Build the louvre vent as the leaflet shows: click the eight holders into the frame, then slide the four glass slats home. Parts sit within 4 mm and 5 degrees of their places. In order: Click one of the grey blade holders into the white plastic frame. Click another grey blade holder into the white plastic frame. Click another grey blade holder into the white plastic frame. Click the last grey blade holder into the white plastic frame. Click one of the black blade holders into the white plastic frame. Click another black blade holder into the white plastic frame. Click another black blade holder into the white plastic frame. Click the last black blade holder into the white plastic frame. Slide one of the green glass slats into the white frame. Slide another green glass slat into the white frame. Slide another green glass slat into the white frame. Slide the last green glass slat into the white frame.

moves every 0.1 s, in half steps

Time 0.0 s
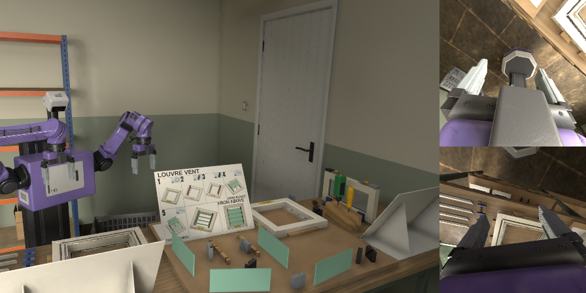C512 R339615579500600500561500579094e259576560 L417616627500600500439500421094e380569702

hold
R500496500 L500496500
R500484500e500484500 L500484500e500484500
R500468500e500468500 L500468500e500468500
R500448500e500450500 L500448500e500450500
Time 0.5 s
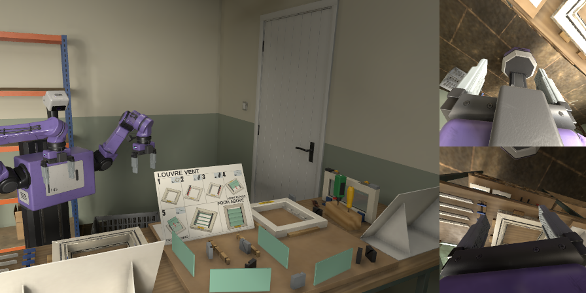C512 R340614579500600500561500579094e259574560 L417615627500600500439500421094e380567702

R500434502e500440502 L498434500e498442498
R500430502e499436504 L498430500e496438497
R500434500e500438502 L500434500e498438498
R500436500e500438502 L500436500e498440500
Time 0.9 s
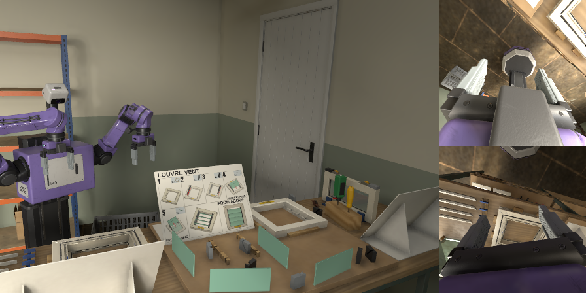C512 R340604580500600500561500579094e259565561 L417604627500600500439500421094e380558701

R500440500e500442500 L500440500e500440500
R500440500e500442500 L500440500e500442500
R500442500e500442500 L500442500e500442500
R500442500e500442500 L500442502e500442500
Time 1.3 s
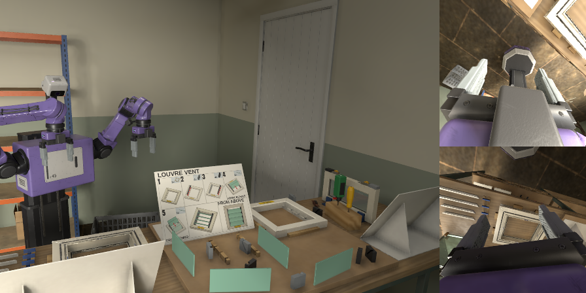C512 R340594580500600500561500579094e259556561 L417595627500600500439500421094e380549701

R500444500e500442500 L500446500e500442500
R500454500e499446496 L500454500e504444503
R500468500e499460496 L500468500e504458503
hold
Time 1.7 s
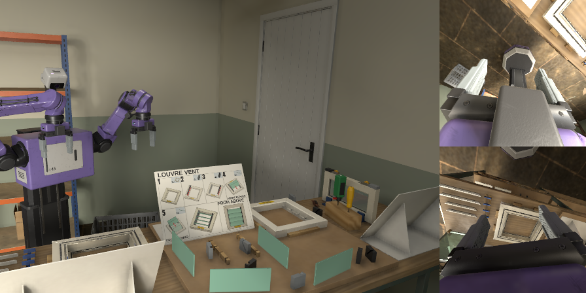C512 R340587580500600500561500579094e259547560 L417587627500600500439500421094e380541702

hold
R500498500
hold
hold
B500500501
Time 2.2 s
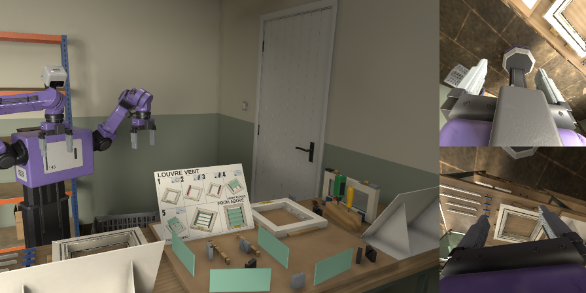C512 R340586579500600500561500579094e259546560 L417586627500600500439500421094e380540702

B501500509
L500500500 B502500521
L502500502 B502500536
R504500503 B503500549
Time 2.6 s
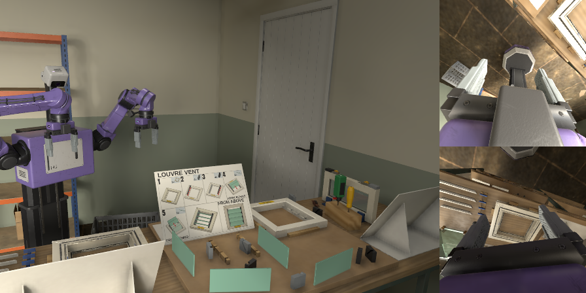C512 R344586582500600500557500582094e265546559 L419586632500600500443500418094e379540706

R503500505 L503500507 B504500560
B505500569
B505500576
L500500502 B506500581
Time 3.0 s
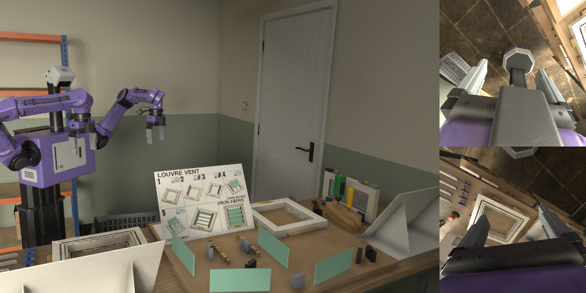C512 R364586595500600500539500592094e288546556 L426586661500600500461500408094e373540722

B506500583
B506500582
R500498502 B506500579
B505500573
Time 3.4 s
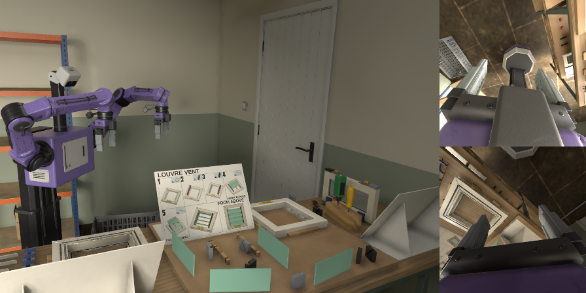C512 R381586613500600500517500598094e316546558 L427587691500600500483500401094e361540739

B505500565
B504500554
R498500498 B503500542
L501500496 B502500529
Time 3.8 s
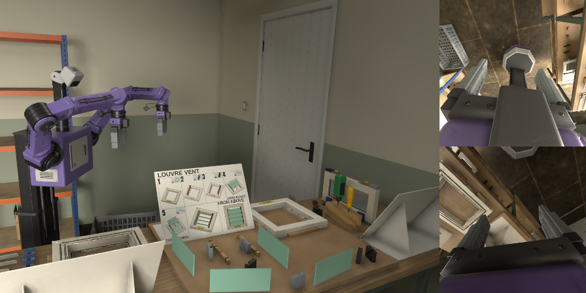C512 R389586627500600500503500600094e334546563 L424587711500600500497500400094e351540749

B501500515
R497500495 L501498494 B503500505
R499500496 B508500503
B517500507
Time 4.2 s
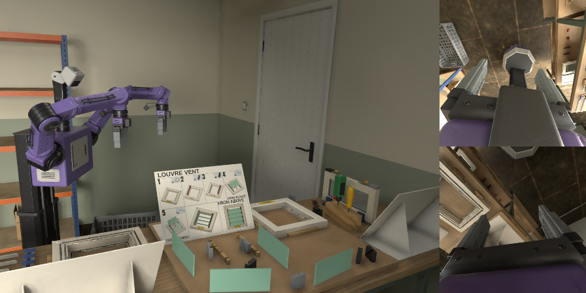C512 R391586628500600500501500600094e339546564 L424586713500600500499500400094e350540750

B526500512
B534501516
B541501520
L504502503 B548501523
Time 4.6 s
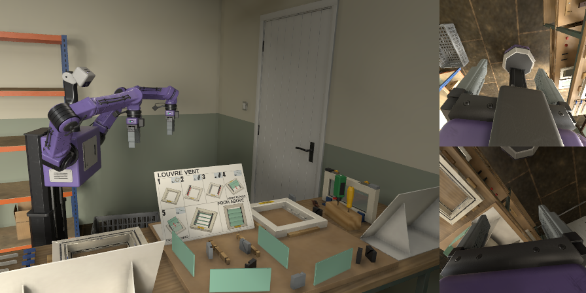C512 R408586633500600500496500600094e355546566 L437586719500600500504500400094e359540753

B555501524
B561502528
B566502530
B570502531
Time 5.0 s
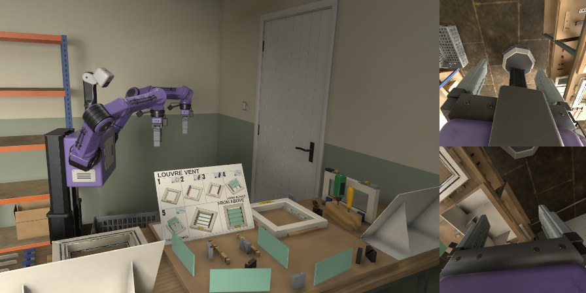C512 R434586642500600500489500599094e386546572 L457586730500600500511500401094e376540758

B574502532
L500502502 B576503535
B577503535
B578503534
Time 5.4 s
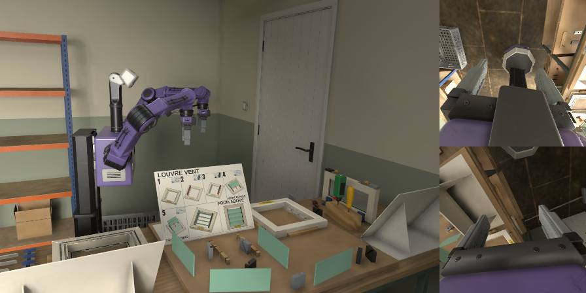C512 R463586655500600500480500598094e425546582 L478586745500600500520500402094e397540767

B578502533
B576502533
B573502533
B570502533
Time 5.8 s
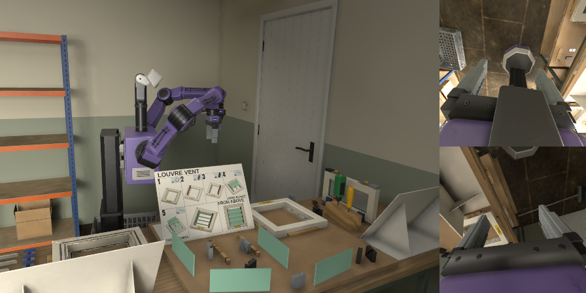C512 R498586675500600500470500595094e463546596 L503587766500600500530500405094e418540777

R496498501 B567502530
B562502527
L498498500 B556502525
B549501521
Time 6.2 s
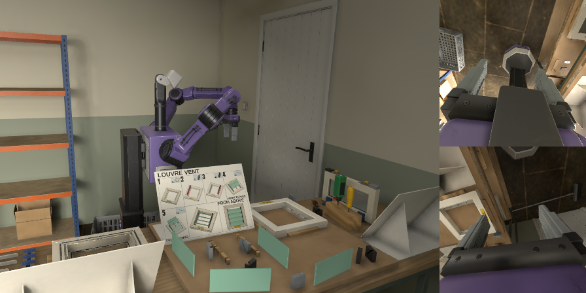C512 R521586692500600500463500593094e493546611 L519587782500600500537500407094e434540787

B542501517
L495496495 B534501515
B526501513
L496498497 B518501507
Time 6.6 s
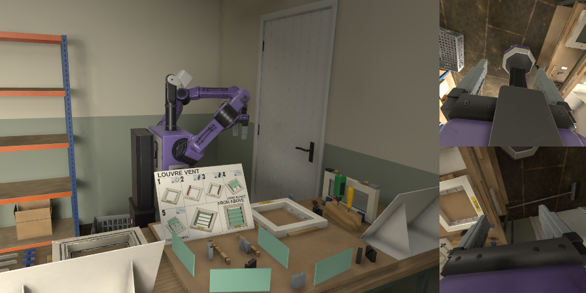C512 R533586701500600500459500591094e510546620 L527587791500600500541500409094e443539794

B510501503
R497498495
hold
hold
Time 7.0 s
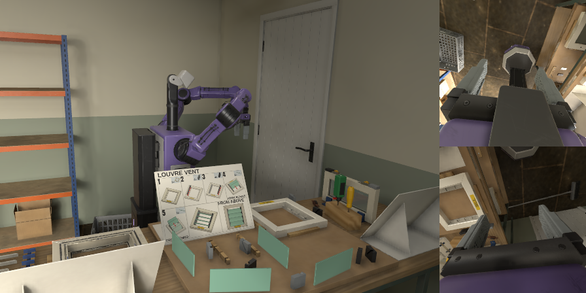C512 R534586701500600500459500591094e513546622 L528586792500600500541500409094e445540795

hold
hold
hold
hold
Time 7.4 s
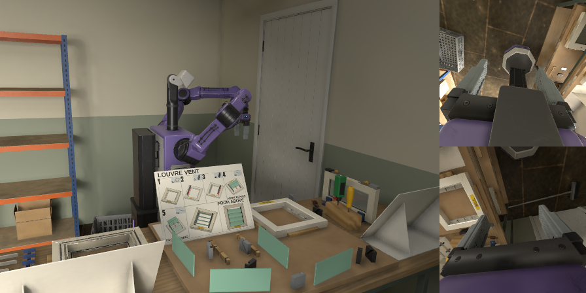C512 R534586702500600500459500591094e513546622 L528587792500600500541500409094e445540795

hold
B500500500
R504500501500500498500
R514502502503498494500
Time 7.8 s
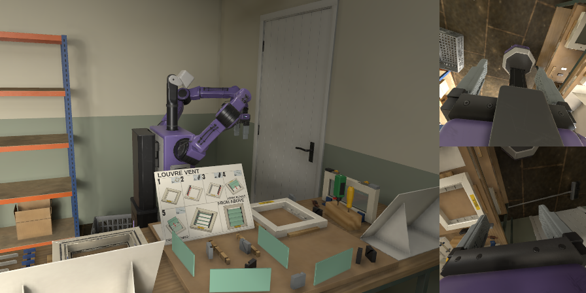C512 R534586702500600500459500591094e513546622 L528586792500600500541500409094e445540795

R528504505504496489500
R543506508507494481500e499502494
R559508508509490473500e497500493
R575508511512488468500e494500489
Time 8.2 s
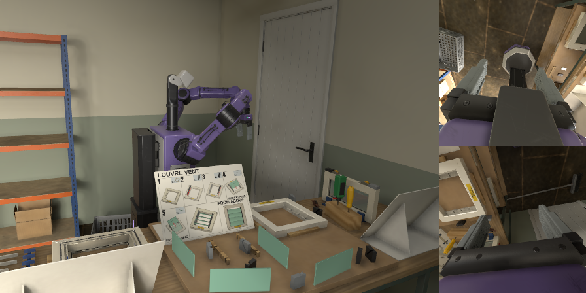C512 R540587703510599504456501590094e513547621 L528586792500600500541500409094e445539795

R591504514513484460500e494502487
R604498518517480452500e495504485
R616492520516476446500e495506483
R624484522517472438500e493506481
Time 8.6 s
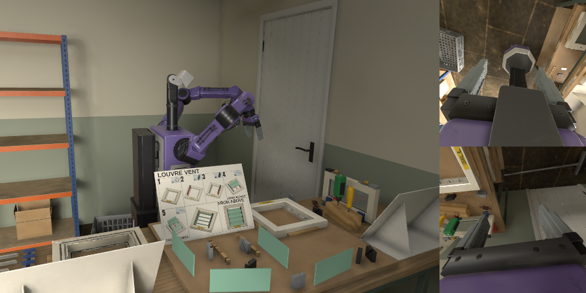C512 R556587705533594513447506585094e512547619 L528587792500600500541500409094e445539795

R626474524516468434500e494508479
R625464526517462428500e492508474
R618454531515456425500e492510474
R610444534512452421500e491510472
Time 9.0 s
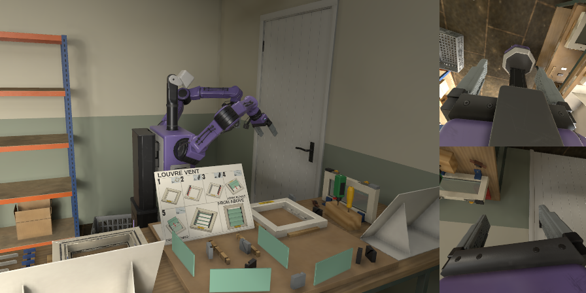C512 R576582709560575529436521574094e511548616 L528586792500600500541500409094e445539795

R593436539510446419500e491512472
R572434541507442416500e491514470
R549434545504436418500e491516470
R522440549500432417500e491516470
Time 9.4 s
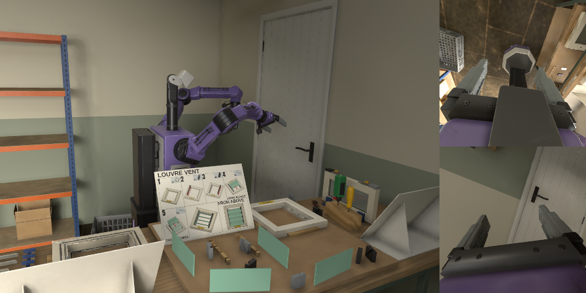C512 R587572715573544552432549555094e510550612 L528587792500600500541500409094e445540795

R502454547497428422500e490514474
R495482542494430430500e495508483
R501524531489434445500e498498500
R511566516483440460500e501488516
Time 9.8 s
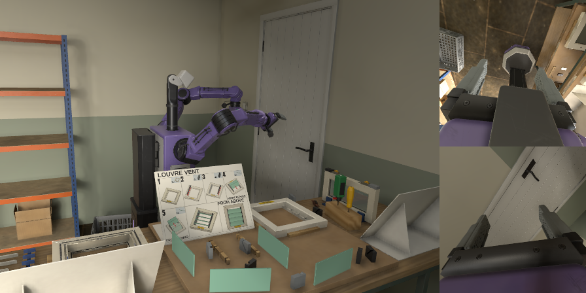C512 R587570722562522576439574528094e509551609 L528586792500600500541500409094e445539795

R523608494476446477500
R537646462464454496500
R546672423453464512500
R549680385443472522500
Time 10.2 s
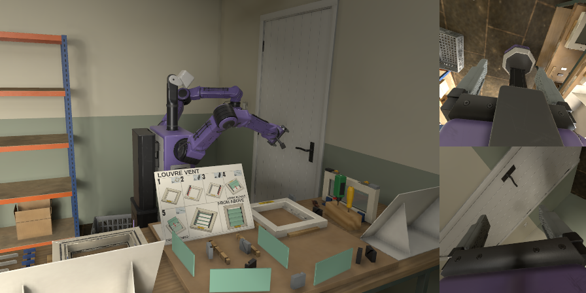C512 R593591716543535583438578499094e510547616 L528587792500600500541500409094e445540795

R540672351436480531500
R529650322429486534500
R514622304424492537500e499470585
R502592291422498539500e497472585
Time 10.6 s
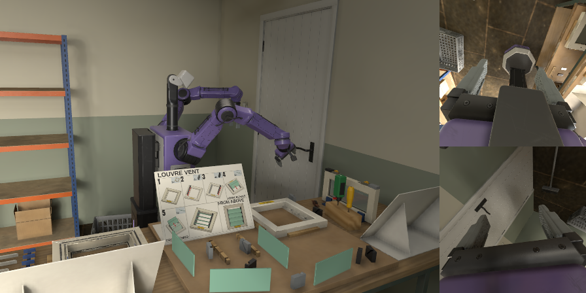C512 R598615690527569568426560469094e510542628 L528587792500600500541500409094e445540795

R491558287424504539500e498476583
R482528294424508537500e497480577
R475502305429512534500e496486570
R472480323434514531500e495490564
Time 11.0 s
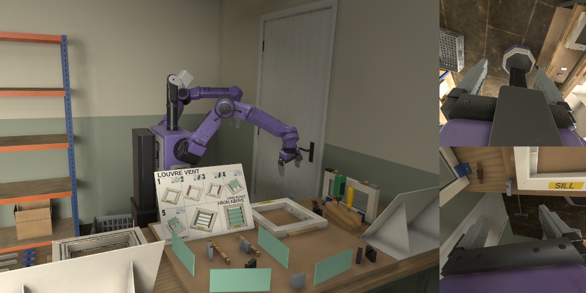C512 R595620658513593535416529454094e510538639 L528587792500600500541500409094e445539795

R471466345441516526500e496492556
R472458369448514521500e496494548
R474458396456514517500e497496540
R477462421465510514500
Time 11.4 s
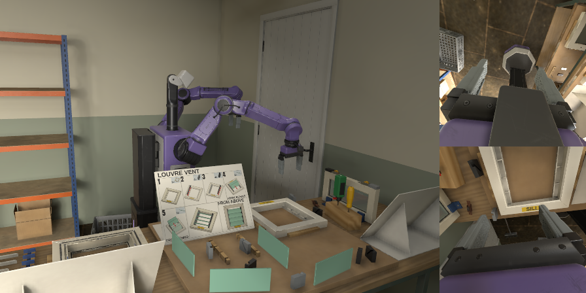C512 R591615639504599511411508456094e509537646 L528586792500600500541500409094e445540795

R485472447476508510500
R491482470
hold
hold
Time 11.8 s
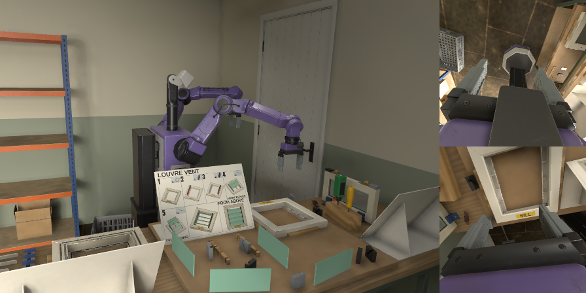C512 R589611632500600500409500459094e509537649 L528587792500600500541500409094e445540795

hold
R501498504500500500460
R508488522500502500460
R516478546500502500460
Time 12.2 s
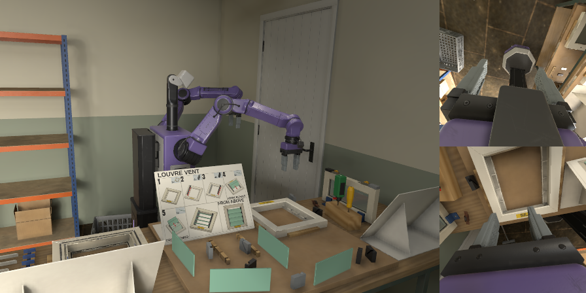C512 R589610633500600500409500459054e509537649 L528586792500600500541500409094e445540795

R527476578500504500472
R535488600500504500500
R536524606500506500500
R536564598
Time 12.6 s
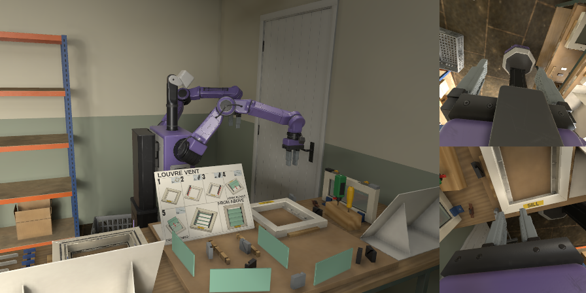C512 R594609648500600500408500461027e512539654 L528586792500600500541500409094e445540795

R531596589500504500500e539540554
R530612581500504498500
R529618578500504498500
R527620578500504498500
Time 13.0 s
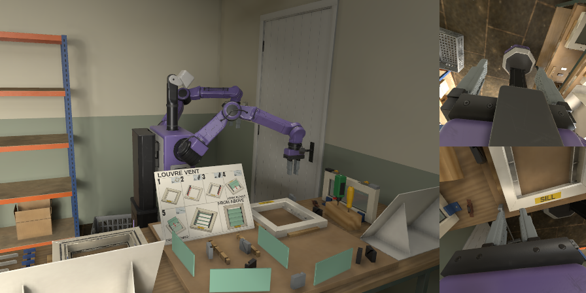C512 R599626660500600500407500463027e518546662 L528586792500600500541500409094e445539795

R527620580500504498500
R527618578500504498500
R528618574500504498500
R524612569500504500500e540578538
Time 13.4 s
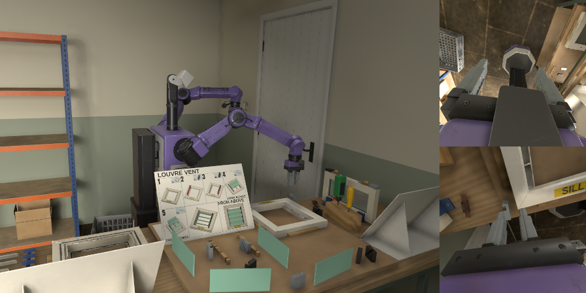C512 R603642671500600499406500465027e525556668 L528587792500600500541500409094e445539795

R519600552e531570532
R512580537
R507552517
hold
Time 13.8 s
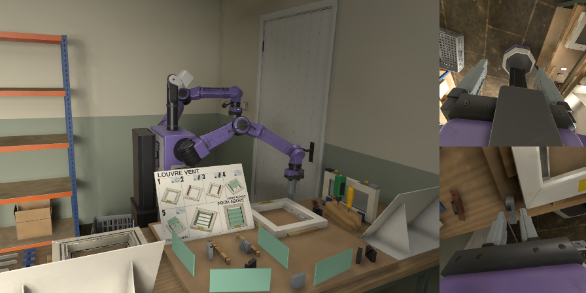C512 R606656678499600499406499466027e530566672 L528587792500600500541500409094e445539795

R502510502
hold
hold
hold
R500516500500504498500
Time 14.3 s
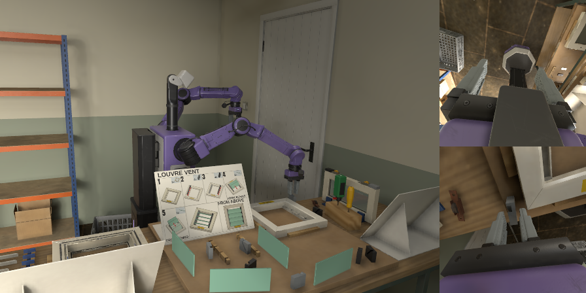C512 R606657678500600499406500466027e530567672 L528587792500600500541500409094e445539795

R500532502502506498500
R500536502
R500528502
R502514500500502500500
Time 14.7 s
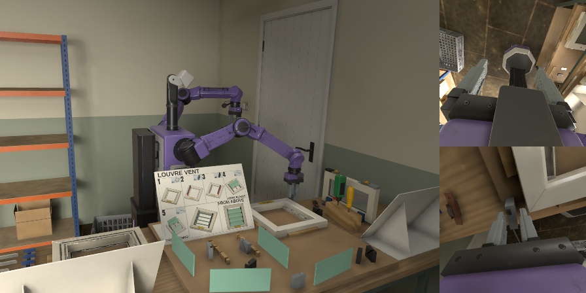C512 R606661678500600500405500469027e531569672 L528586792500600500541500409094e445540795

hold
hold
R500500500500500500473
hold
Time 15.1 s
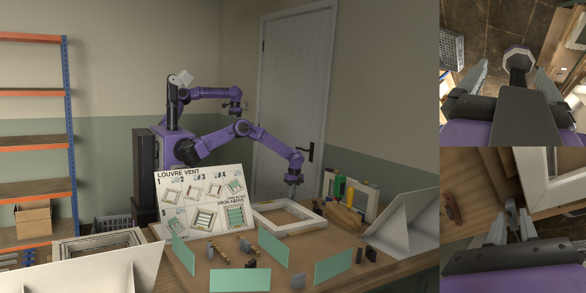C512 R606662678500600500405500469019e531569672 L528586792500600500541500409094e445539795

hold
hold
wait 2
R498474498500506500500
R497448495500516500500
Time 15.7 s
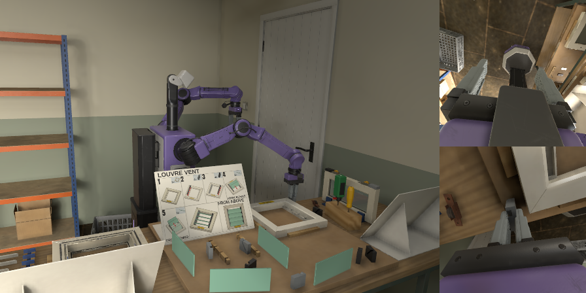C512 R606661678500600500405500470015e531569672 L528587792500600500541500409094e445540795

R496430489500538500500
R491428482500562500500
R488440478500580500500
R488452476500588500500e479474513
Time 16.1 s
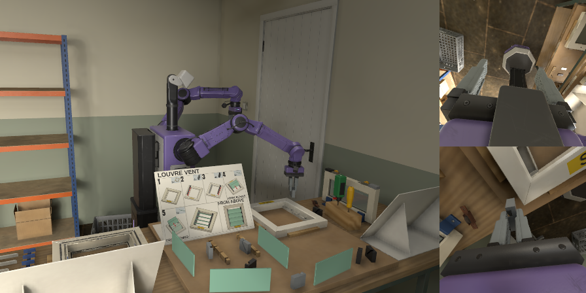C512 R605651676501600500400501501016e528563672 L528586792500600500541500409094e445540795

R488464474500592502500
R488472474500592502500
R488478474500594502500
R488480474500594500500
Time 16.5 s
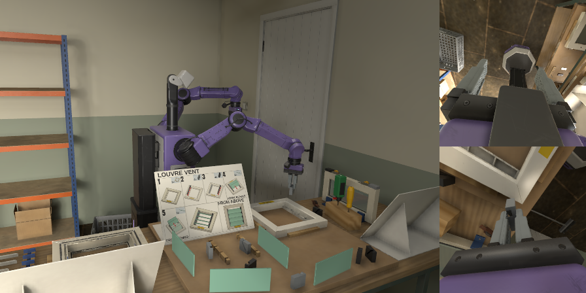C512 R603646672500600500413500548015e525560674 L528587792500600500541500409094e445540795

R488482474500594500500
R486482473500594500500e487490514
R488482476500592500500e487492514
R486484475500592500500e487494514
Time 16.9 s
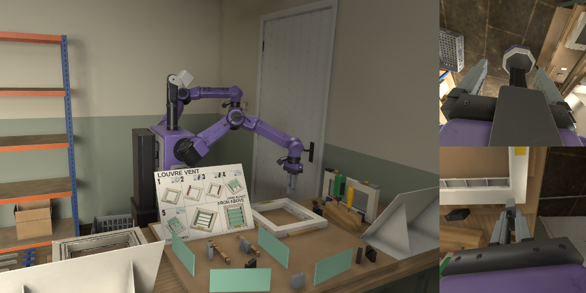C512 R601644668500600500441500581015e523558676 L528586792500600500541500409094e445539795

R488484476500592500500e490494510
R488486474500594500500e490494508
R488486474500594500500e492496509
R488490474500594500500e492498509
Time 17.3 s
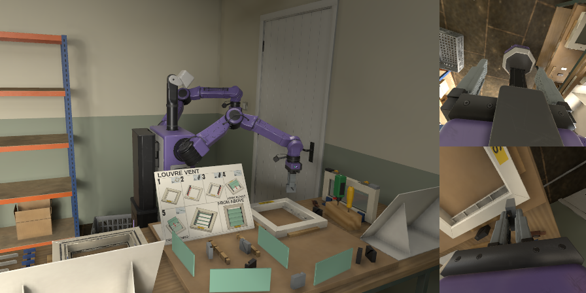C512 R599642664500600500493500600015e522557677 L528587792500600500541500409094e445540795

R488496474500592500500e494500509
R488502474500592500500e496502510
R488508474500594500500
R488512474500594500500
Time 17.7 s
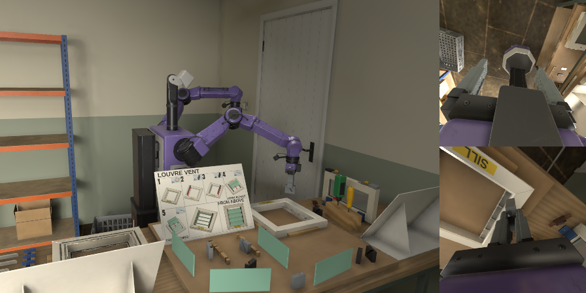C512 R597642660500600500542500591015e521557679 L528586792500600500541500409094e445540795

R488514474500594500500
R488518474500592500500
R488526476500588500500e504514511
R490536478500578500500
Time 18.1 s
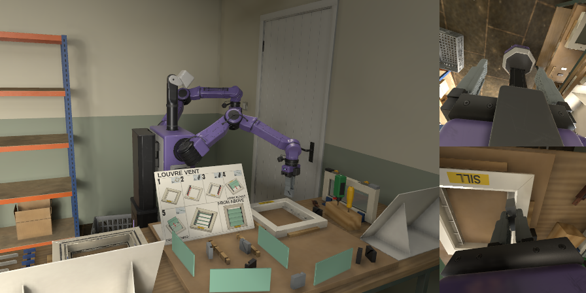C512 R596645656500600500580500561015e521558679 L528586792500600500541500409094e445540795

R493532484500556500500
hold
hold
hold
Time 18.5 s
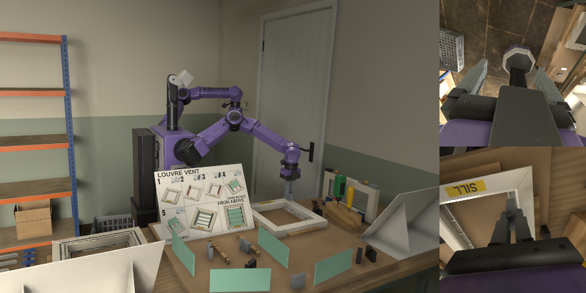C512 R595648654500600500590500544015e522560680 L528587792500600500541500409094e445539795

hold
hold
R499510504
R499522504502500500500
R499544504
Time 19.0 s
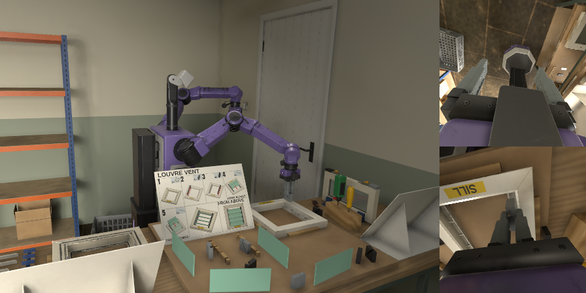C512 R595650655500600500590500545015e522561680 L528586792500600500541500409094e445539795

R502558502
R502562502
R502554502
R502548502
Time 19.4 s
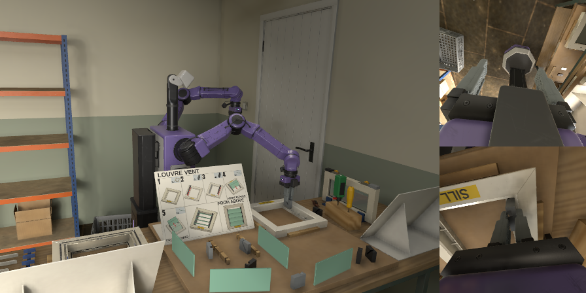C512 R595659655500600501590500544015e525564680 L528587792500600500541500409094e445539795

R500544500e511526506
R500536500
hold
hold
